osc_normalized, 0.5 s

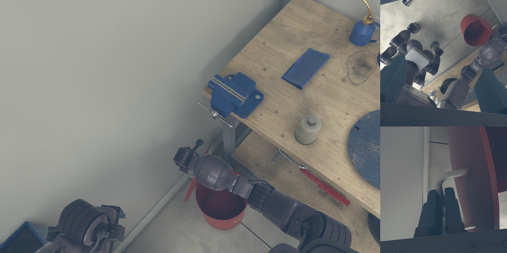R 803 -254 570, 9 -16 -98, -96 -28 -4, 8. L 607 131 1218, -1 0 -100, 58 -82 0, 94. Camera 320 45 2023, 37 -27 -89, -74 -67 -11

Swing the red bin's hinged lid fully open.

[0.213, 0.074, -0.029, 0.100, 0.106, 0.002, 0.51, 0.001, 0.003, 0.000, 0.000, 0.000, 0.000, -1.00]
